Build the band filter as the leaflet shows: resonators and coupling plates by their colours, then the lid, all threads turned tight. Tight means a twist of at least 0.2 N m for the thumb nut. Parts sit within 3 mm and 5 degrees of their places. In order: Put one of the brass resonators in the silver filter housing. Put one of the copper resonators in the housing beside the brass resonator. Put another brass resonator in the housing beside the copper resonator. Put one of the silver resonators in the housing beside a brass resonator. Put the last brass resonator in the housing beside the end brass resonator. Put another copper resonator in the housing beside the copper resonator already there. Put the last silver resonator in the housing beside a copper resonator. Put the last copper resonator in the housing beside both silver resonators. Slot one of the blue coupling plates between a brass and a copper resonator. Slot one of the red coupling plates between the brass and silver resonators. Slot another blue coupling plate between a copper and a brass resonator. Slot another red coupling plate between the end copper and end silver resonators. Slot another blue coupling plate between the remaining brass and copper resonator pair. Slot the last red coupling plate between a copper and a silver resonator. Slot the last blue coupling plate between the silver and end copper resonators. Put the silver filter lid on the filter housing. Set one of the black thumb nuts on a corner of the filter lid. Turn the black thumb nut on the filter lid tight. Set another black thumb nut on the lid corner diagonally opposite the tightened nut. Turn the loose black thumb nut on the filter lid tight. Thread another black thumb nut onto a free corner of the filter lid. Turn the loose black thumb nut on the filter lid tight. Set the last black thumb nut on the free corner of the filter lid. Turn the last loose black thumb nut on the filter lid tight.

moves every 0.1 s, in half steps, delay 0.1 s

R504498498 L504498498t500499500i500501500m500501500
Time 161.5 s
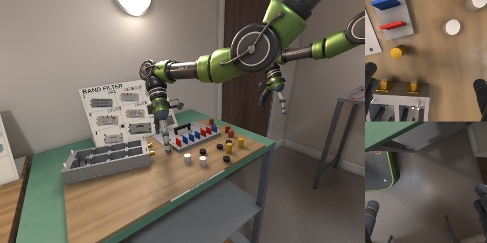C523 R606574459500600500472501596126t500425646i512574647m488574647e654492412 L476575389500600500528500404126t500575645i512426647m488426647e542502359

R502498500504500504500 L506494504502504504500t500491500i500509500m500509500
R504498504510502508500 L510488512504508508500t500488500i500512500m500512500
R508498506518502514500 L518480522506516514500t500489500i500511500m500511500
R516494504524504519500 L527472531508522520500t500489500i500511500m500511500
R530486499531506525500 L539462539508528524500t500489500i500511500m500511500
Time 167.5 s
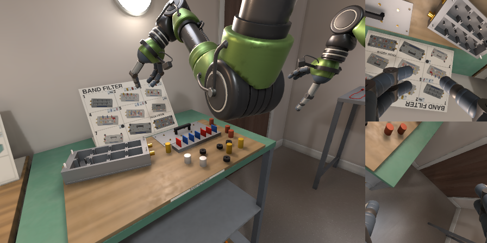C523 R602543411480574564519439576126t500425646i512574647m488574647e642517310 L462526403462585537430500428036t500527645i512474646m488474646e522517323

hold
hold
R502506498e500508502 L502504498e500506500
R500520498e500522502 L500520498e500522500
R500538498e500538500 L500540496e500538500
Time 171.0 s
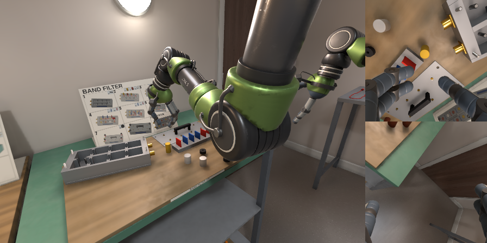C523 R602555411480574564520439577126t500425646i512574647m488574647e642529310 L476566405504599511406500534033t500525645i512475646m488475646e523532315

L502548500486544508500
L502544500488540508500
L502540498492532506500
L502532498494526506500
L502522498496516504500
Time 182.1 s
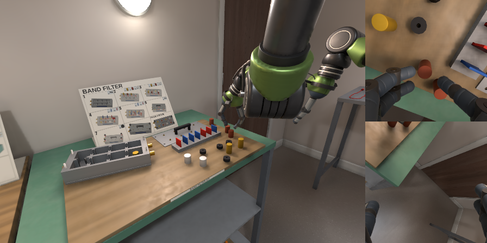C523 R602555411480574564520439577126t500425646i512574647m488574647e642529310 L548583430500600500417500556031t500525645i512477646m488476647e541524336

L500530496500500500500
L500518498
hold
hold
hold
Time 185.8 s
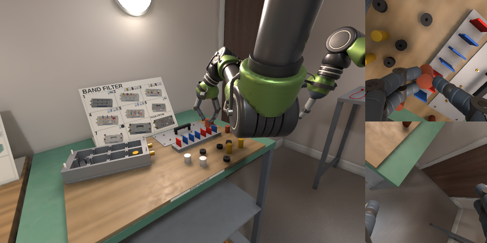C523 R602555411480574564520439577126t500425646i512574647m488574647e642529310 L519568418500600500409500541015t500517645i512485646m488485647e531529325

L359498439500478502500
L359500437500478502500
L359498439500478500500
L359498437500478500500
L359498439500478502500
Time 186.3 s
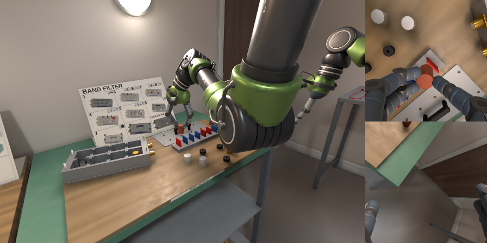C523 R602555411480574564520439577126t500425646i512574647m488574647e642529310 L491568406500600500404500526015t500517645i512485646m488485647e525531318

L359498439500478502500
L359498439500480502500
L359498439500480502500
L361500439500480502500
L365502441500482502500
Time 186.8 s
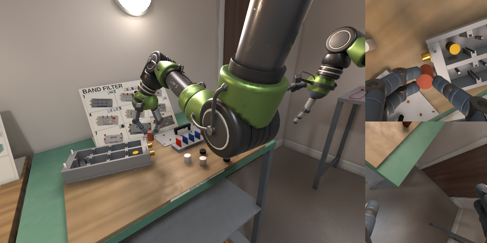C523 R602555411480574564520439577126t500425646i512574647m488574647e642529310 L460568393501600500401501511015t500517645i512485646m488485647e519531317

L375508445500484500500
L397518454500486500500
L423530466500490502500
L452532477500492502500
hold
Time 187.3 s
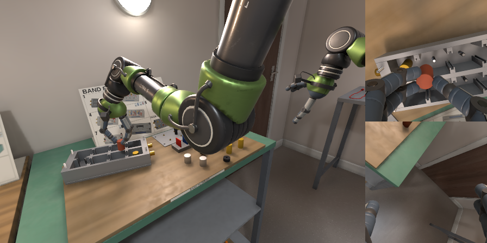C523 R602555411480574564519439576126t500425646i512574647m488574647e642529310 L436571383501600500400501500015t500517645i512485646m488485647e510529319

L490508494
hold
hold
L502498498
hold
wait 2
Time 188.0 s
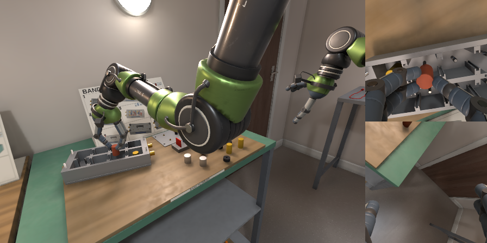C523 R602555411480574564519439576126t500425646i512574647m488574647e642529310 L433574381500600500400500498015t500517645i512485646m488485647e509529319

hold
L504496500
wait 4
L504516498502500496500
L504532500504500494500
L504540500504500494500
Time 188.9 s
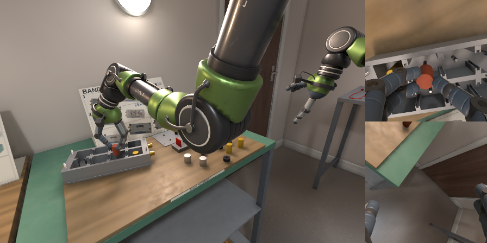C523 R602555411480574564519439576126t500425646i512574647m488574647e642529310 L433574382500600500400500498015t500517645i512485646m488485647e509529319

L502534500504502496500
L502526498
L502518498
L502512498
hold
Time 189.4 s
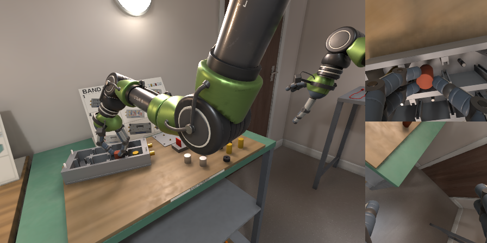C523 R602555411480574564519439576126t500425646i512574647m488574647e642529310 L434581382504600502400504499015t500517645i512485646m488485647e509529318

hold
hold
hold
Lt500496499i500504499m500505499
Lt500501500i500501500m500501500
Lt500501500i500498500m500499500
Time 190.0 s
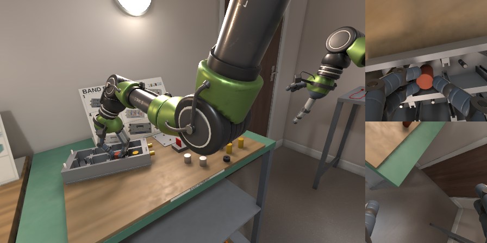C523 R602555411480574564519439576126t500425646i512574647m488574647e642529310 L434582382503600503400504499015t500517645i512485646m488485647e509529318

Lt500502500i500497500m500497500
Lt500502500i500497500
Li500497500m500496500
Lm500497499
Li500498500
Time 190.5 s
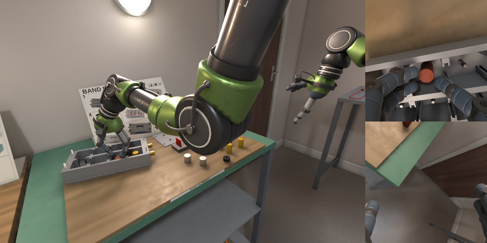C523 R602555411480574564519439576126t500425646i512574647m488574647e642529310 L434582382503600503400504499022t500520645i512481646m488481647e509529318

L502488498
L502466498
L518448502t500501500
L544438505
L580446510
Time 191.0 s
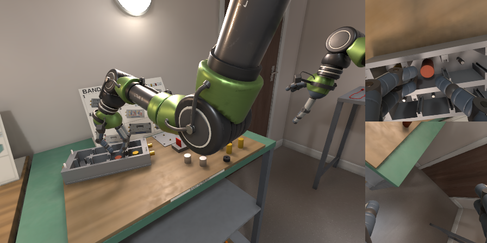C523 R602555411480574564519439576126t500425646i512574647m488574647e642529310 L435577382503600503400503498024t500521645i512480646m488480646e509529318

L614460514498502502500
L636478517
L648488519498504502500
L650494519
L652498519500504500500
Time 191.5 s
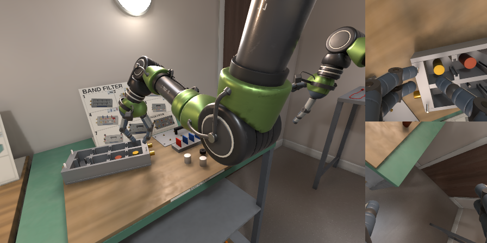C523 R602555411480574564520439576126t500425646i512574647m488574647e642529310 L455571385502600502400502500025t500522645i512480646m488480646e519532314

L652500519500504500500
L652500519
L652500519498504500500
L652500521498504500500
L652500521498504500500
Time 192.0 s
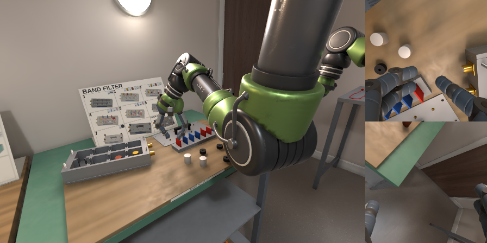C523 R602555411480574564520439576126t500425646i512574647m488574647e642529310 L488571390501600501400501502025t500522645i512480646m488480646e527533308

L652500519
L652500519500504500500
L652500519
L646502519500504500500
L634510517
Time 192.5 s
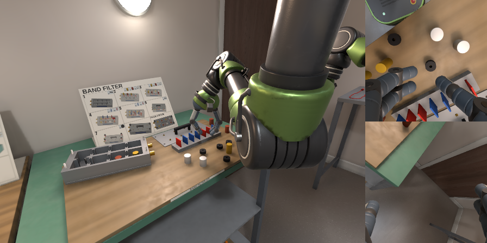C523 R602555411480574564520439577126t500425646i512574647m488574647e642529310 L518571395500600501400499505025t500522645i512480646m488480646e531533308

L612520514
L584532508498502498500
L554532505
L528522501
hold
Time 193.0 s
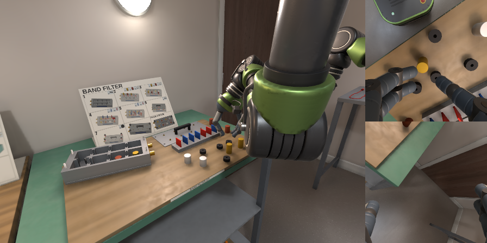C523 R602555411480574564520439577126t500425646i512574647m488574647e642529310 L537576397499600500400499506025t500522645i512480646m488480646e535532313

hold
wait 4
L498500496
hold
hold
L500500498
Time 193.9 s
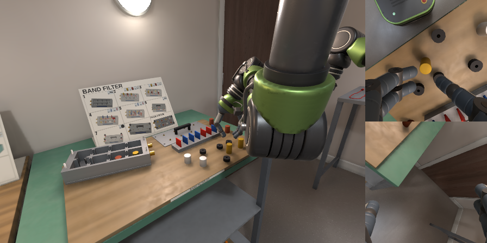C523 R602555411480574564520439577126t500425646i512574647m488574647e642529310 L538577397500600500400500506025t500522645i512480646m488480646e535532313

hold
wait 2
L500518498t500504500i500496500m500496500
L500536496502502500500
L500546496
L500544496i500498500
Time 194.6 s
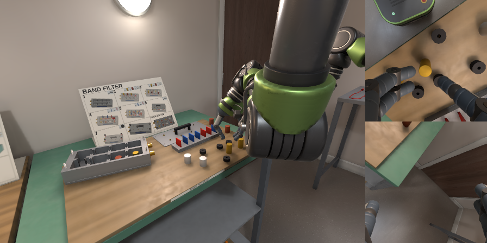C523 R602555411480574564520439577126t500425646i512574647m488574647e642529310 L538581397500600500400500507031t500525645i512477646m488477646e535532313

L500536498
L500530498
hold
L500510498
hold
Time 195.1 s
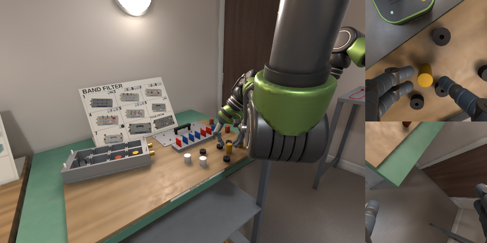C523 R602555411480574564520439577126t500425646i512574647m488574647e642529310 L538587397500600500400500507033t500526645i512476646m488476646e535533312

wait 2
Lt500496500i500504500m500504500
Lt500495500i500505500
Lt500495500m500505500
Lt500495500i500505500m500505500
Lt500495500i500505500m500505500
